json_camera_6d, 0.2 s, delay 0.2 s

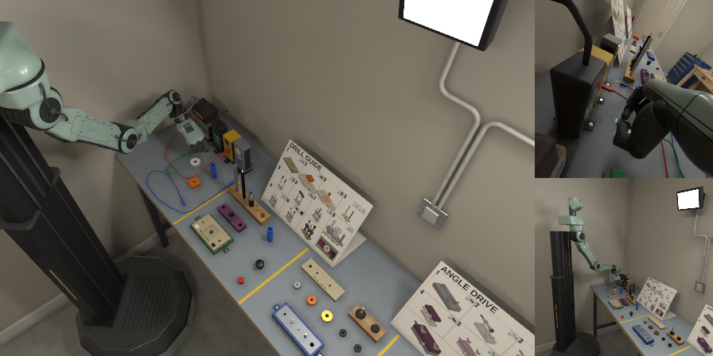R -287 -130 1816, 19 59 79, 51 63 -59, 2, tips 24 40 130, 25 67 132, 8 55 76, -14 52 67. Base. Camera 1379, 0 -64 -77
{"arm": {"position": [-0.287, -0.130, 1.816], "rotation": [0.840, -0.511, 0.180, 0.508, 0.628, -0.590], "gripper": 0.002, "thumb": [0.024, 0.040, 0.130], "index": [0.025, 0.067, 0.132], "middle": [0.008, 0.055, 0.076], "ring": [-0.014, 0.052, 0.067]}, "base": [0.000, 0.000, 0.000]}

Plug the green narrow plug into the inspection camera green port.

{"arm": {"position": [-0.296, -0.134, 1.827], "rotation": [0.832, -0.527, 0.176, 0.523, 0.636, -0.568], "gripper": 0.000, "thumb": [0.025, 0.052, 0.123], "index": [0.026, 0.058, 0.127], "middle": [0.008, 0.055, 0.076], "ring": [-0.014, 0.052, 0.067]}, "base": [0.000, 0.000, 0.000]}
